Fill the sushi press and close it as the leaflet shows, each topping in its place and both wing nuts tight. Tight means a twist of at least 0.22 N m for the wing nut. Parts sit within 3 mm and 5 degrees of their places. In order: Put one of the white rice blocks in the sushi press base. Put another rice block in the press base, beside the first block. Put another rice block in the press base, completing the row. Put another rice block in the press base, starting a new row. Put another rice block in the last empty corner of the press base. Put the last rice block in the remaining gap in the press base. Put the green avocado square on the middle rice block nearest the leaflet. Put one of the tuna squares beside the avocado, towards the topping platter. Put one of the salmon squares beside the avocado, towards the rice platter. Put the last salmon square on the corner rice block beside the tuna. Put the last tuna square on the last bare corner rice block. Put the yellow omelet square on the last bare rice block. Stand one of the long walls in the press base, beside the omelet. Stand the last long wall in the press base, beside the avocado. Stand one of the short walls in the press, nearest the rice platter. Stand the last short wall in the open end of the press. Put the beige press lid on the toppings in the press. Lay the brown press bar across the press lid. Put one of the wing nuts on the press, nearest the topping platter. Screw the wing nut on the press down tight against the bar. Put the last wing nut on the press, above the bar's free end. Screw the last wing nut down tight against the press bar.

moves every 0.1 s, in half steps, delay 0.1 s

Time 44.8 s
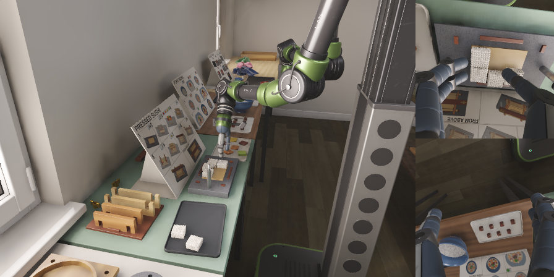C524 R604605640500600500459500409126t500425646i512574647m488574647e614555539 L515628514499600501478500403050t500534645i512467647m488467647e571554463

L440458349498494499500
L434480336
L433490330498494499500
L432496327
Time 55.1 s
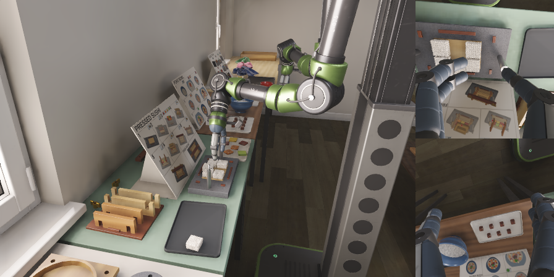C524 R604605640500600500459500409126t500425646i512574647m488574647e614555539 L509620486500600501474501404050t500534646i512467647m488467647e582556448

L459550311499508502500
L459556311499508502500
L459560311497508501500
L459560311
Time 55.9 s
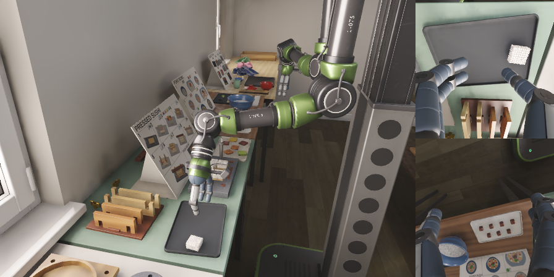C524 R604605640500600500459500409126t500425646i512574647m488574647e614555539 L495637428501600501466502406050t500534646i512467647m488467647e582556448

L485534428496504502500
L492522463
L499512486
hold
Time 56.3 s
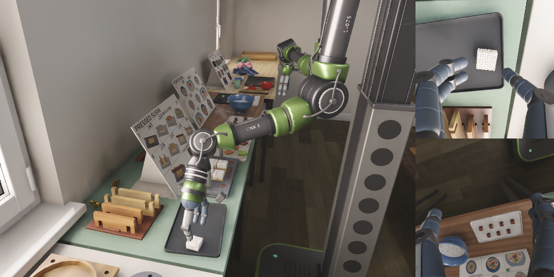C524 R604604639500600500459500409126t500425646i512574647m488574647e614555539 L493643416500600500465500406050t500534646i512467647m488467647e578556447

hold
L501500498500500500500
hold
hold
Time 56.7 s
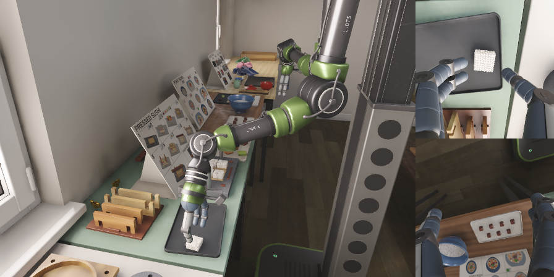C524 R604605640500600500459500409126t500425646i512574647m488574647e614555539 L493643416500600500464500407050t500534646i512467647m488467647e578556447

L500520500
L502540501
L502552501500502500500
L502550501
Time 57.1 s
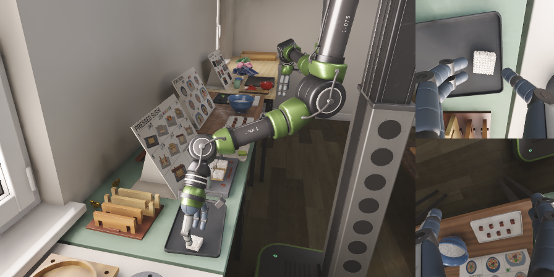C524 R604605640500600500459500409126t500425646i512574647m488574647e614555539 L492648416500600500464500407050t500534646i512467647m488467647e576556446

L502536501
hold
hold
hold
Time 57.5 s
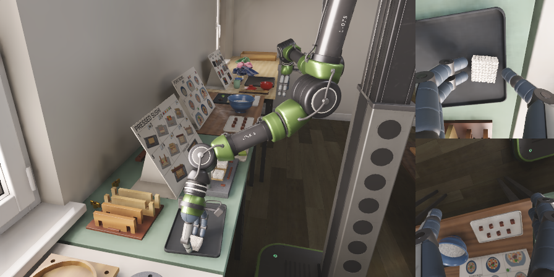C524 R604604640500600500459500409126t500425646i512574647m488574647e614555539 L492652416500600500464500407050t500534646i512467647m488467647e574555446

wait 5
Lt500500499
hold
hold
Lt500496500i500505500m500505500
hold
Lt500496501i500505500m500505500
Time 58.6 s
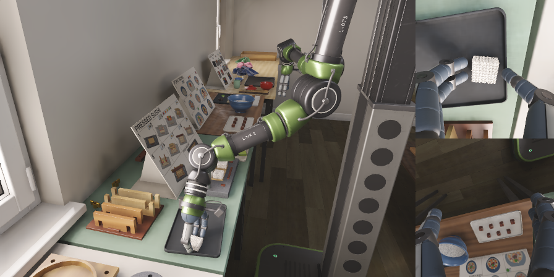C524 R604604640500600500459500409126t500425646i512574647m488574647e614555539 L493653416500600500464500407046t500532645i512469647m488469647e574555446

Lt500496501i500505500m500505500
Lt500496500i500505500m500505500
Lt500495500i500505500m500505500
Lt500494500i500505500m500505500
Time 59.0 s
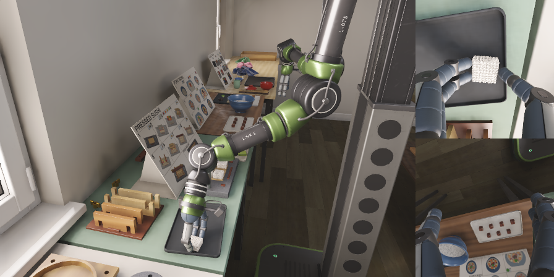C524 R604605640500600500459500409126t500425646i512574647m488574647e614555539 L492653416500600500464500407036t500528646i512475647m488475647e574555446

Lt500498500i500502500m500501500
Lt500495498i500504499m500503499
Lt500492497i500506498m500506498
L503494499t500491497i500507498
L503482499t500491498i500508498m500507498
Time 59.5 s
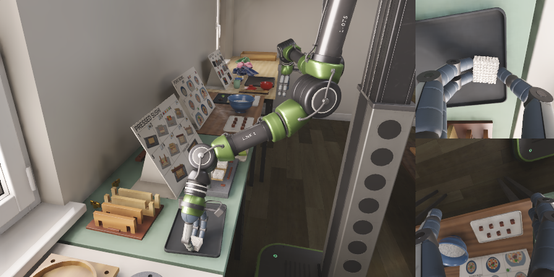C524 R604605640500600500459500409126t500425646i512574647m488574647e614555539 L493653416500600500464500407032t500526645i512476647m488476646e574555446

L503464507500504500500t500492498
L507444519500512500500m500507498
L515428549500526500500
L527422587500540500500
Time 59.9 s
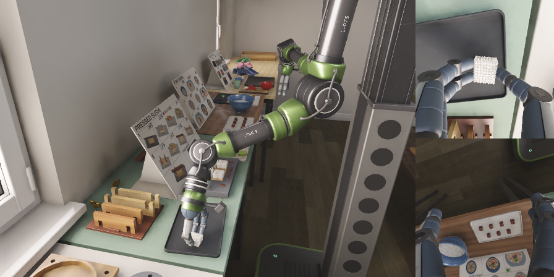C524 R604604640500600500459500409126t500425646i512574647m488574647e614555539 L493647418500600500460500408029t500524645i512478647m488478646e579556447

L535422622500552500500
L543428648502558501500
L547434660502562501500
L549438666503564499500
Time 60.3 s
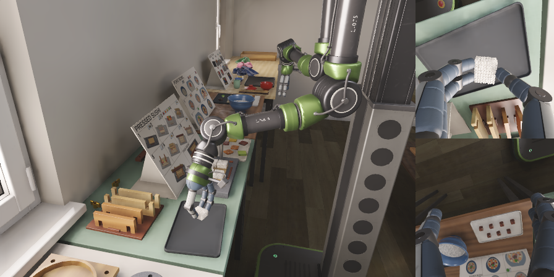C524 R604605640500600500459500409126t500425646i512574647m488574647e614555539 L498635437500600499437499422028t500524645i512478646m488479646e594555447

L549440666503564499500
L549440666503564499500
L548440667503564499500
L549440668503564499500
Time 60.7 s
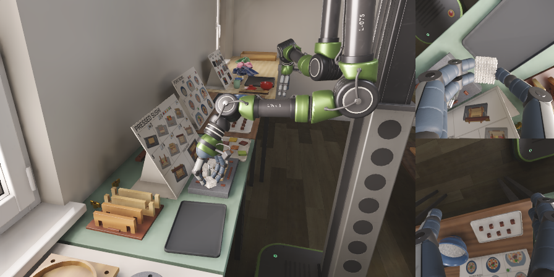C524 R604605640500600500459500409126t500425646i512574647m488574647e614555539 L505625463499600499414499448028t500523645i512479646m488479646e599554440

L549440668503564499500
L549440668501564498500
L548466663501566498500
L544510651501568498500
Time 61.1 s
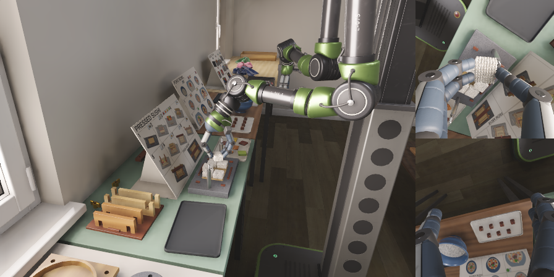C524 R604605640500600500459500409126t500425646i512574647m488574647e614555539 L512616490499600499402499481028t500523645i512479646m488479646e594555438

L535562620503564499500
L521608576503552499500
L512622538504538498500
L508612514503526499500
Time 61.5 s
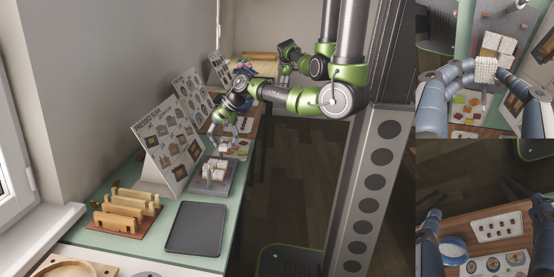C524 R604605640500600500459500409126t500425646i512574647m488574647e614555539 L517625508499600499401500514028t500523645i512479646m488479646e589556441

L504582505503516499500
L503552499
L501526498
L501512498502502501500
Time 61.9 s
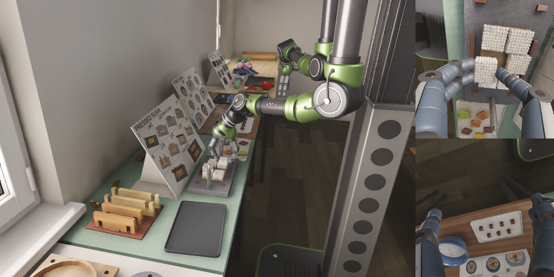C524 R604605640500600500459500409126t500425646i512574647m488574647e614555539 L518638509500600500403500522028t500523645i512479646m488479646e588556443

hold
hold
hold
hold
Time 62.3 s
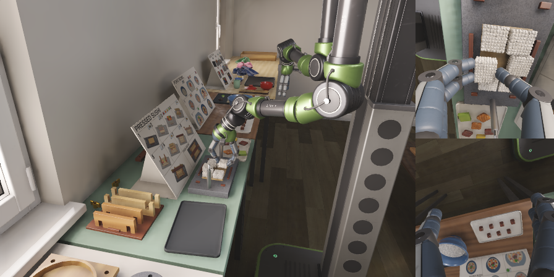C524 R604605640500600500459500409126t500425646i512574647m488574647e614555539 L517639509500600500403500523027t500523645i512479646m488479646e588556442

Li500507498
hold
L501500498
L501504498
L501518498
L501532498
L501534498
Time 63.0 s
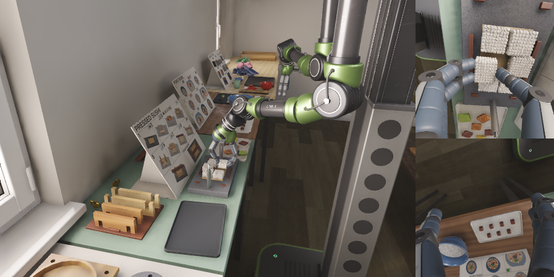C524 R604605640500600500459500409126t500425646i512574647m488574647e614555539 L517641509500600500403500523027t500523645i512479646m488479646e587556443

L501530498
L501520498
hold
hold
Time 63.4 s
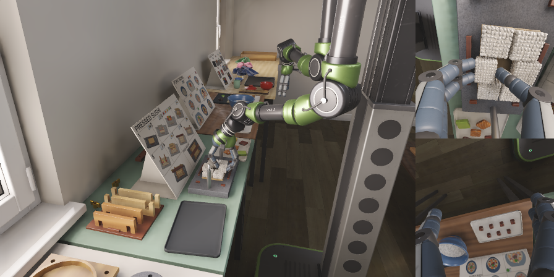C524 R604605640500600500459500409126t500425646i512574647m488574647e614555539 L517646509500600500403500523027t500523645i512479646m488479646e586556444

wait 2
Lt500497499i500503499m500503499
Lt500499500i500500501m500500501
Lt500502500i500498500m500498500
Lt500503500i500497500m500497500
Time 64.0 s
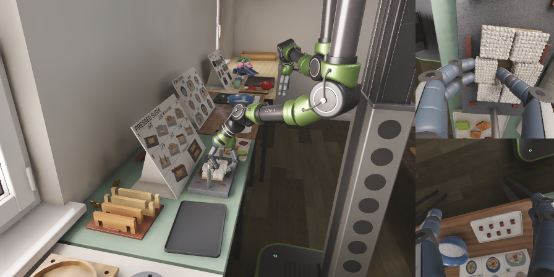C524 R604605640500600500459500409126t500425646i512574647m488574647e614555539 L517646509500600500403500523030t500525645i512478647m488478646e586556444

Lt500504500i500496500m500496500
Lt500506500i500493500m500494500
Li500493500m500494500
hold
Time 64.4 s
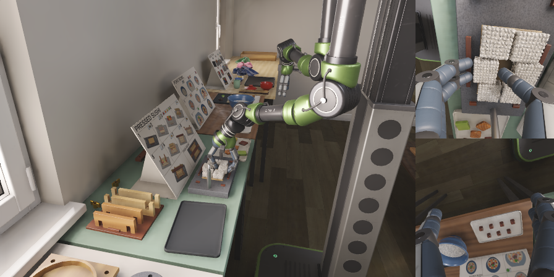C524 R604605640500600500459500409126t500425646i512574647m488574647e614555539 L517646509500600500403500523041t500530645i512472647m488472646e586556444

Lt500501501m500497501
Lt500501501
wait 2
L501492498
L501482498
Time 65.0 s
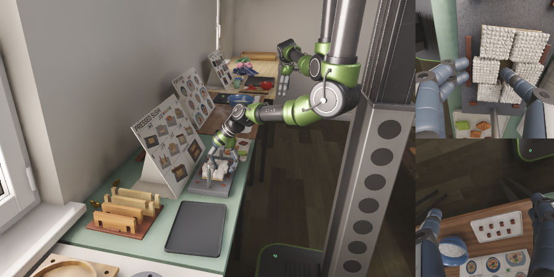C524 R604605640500600500459500409126t500425646i512574647m488574647e614555539 L517646509500600500403500523046t500532646i512469647m488469647e586556444

L501472498
L501470498
L503474499
hold
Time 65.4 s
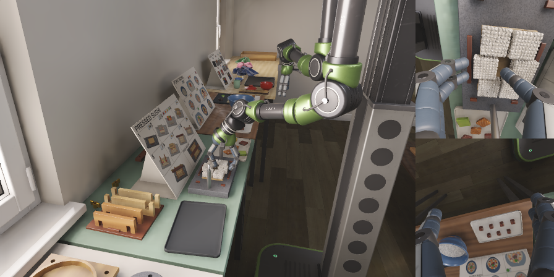C524 R604605640500600500459500409126t500425646i512574647m488574647e614555539 L517642509500600500403500523046t500532646i512469647m488469647e587556443

hold
hold
hold
Lt500504500i500496500m500496500
Lt500512500i500488500m500488500
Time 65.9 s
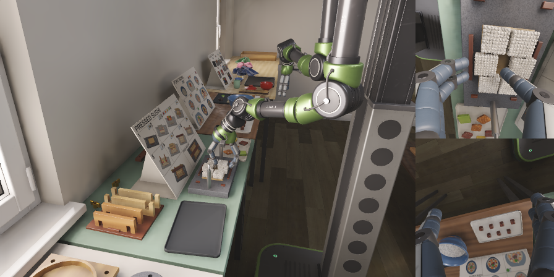C524 R604605640500600500459500409126t500425646i512574647m488574647e614555539 L518641509500600500403500523046t500532646i512469647m488469647e588556443

Lt500520500i500480500m500480500
Lt500525500i500475500m500474500
Lt500522499i500477499m500477499
Lt500514499i500485499
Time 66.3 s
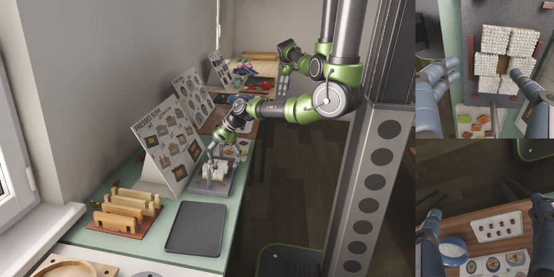C524 R604605640500600500459500409126t500425646i512574647m488574647e614555539 L518641509500600500403500523091t500555646i512447647m488447648e588556443

hold
hold
Lt500501500i500499500
L496498500
L493500500
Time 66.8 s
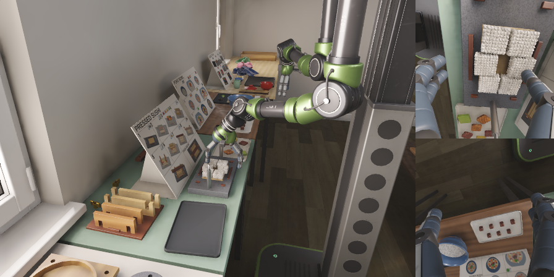C524 R604605640500600500459500409126t500425646i512574647m488574647e614555539 L517641509500600500403500523111t500565645i512436646m488437646e587556443

L490500501
L490500501
L489500503
L489502503
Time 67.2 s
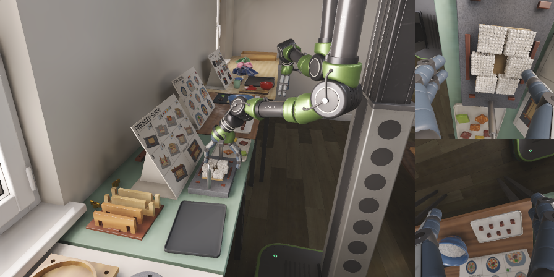C524 R604605640500600500459500409126t500425646i512574647m488574647e614555539 L516641509500600500403500523112t500565645i512436646m488437646e586556444

L489502503
L490500501
L490500501
L490500501
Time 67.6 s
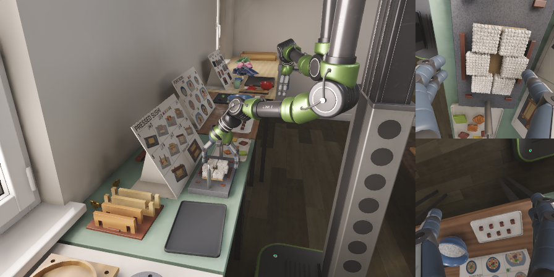C524 R604605640500600500459500409126t500425646i512574647m488574647e614555539 L514641510500600500403500523112t500565645i512436646m488437646e585556445

L489500503
L489500503
L489500503
L490502501
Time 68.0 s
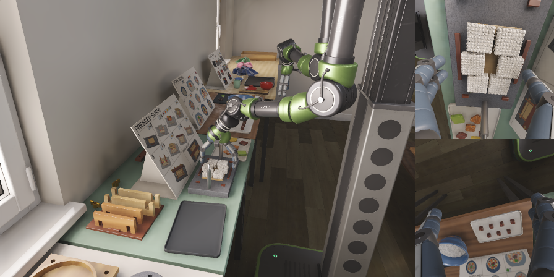C524 R604605640500600500459500409126t500425646i512574647m488574647e614555539 L512641510500600500403500523112t500565645i512436646m488437646e584556447

L489500503
L490502501
L493510500
L497520501
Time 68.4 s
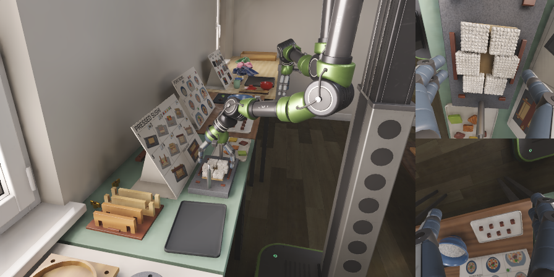C524 R604605640500600500459500409126t500425646i512574647m488574647e614555539 L510642511500600500403500523112t500565645i512436646m488437646e583556448

L500526500
L501526498
L501518498500500500500
L501510498
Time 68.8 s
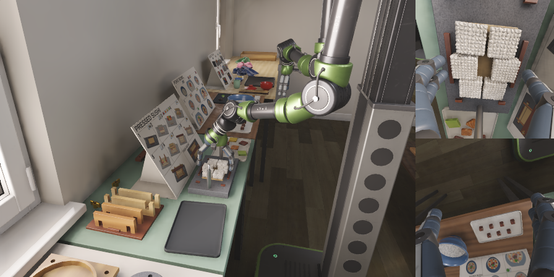C524 R604605640500600500459500409126t500425646i512574647m488574647e614555539 L510646511500600500403500523112t500565645i512436646m488437646e582556449

hold
hold
hold
Lt500495500i500505500m500505500
Lt500487500i500513500m500513500
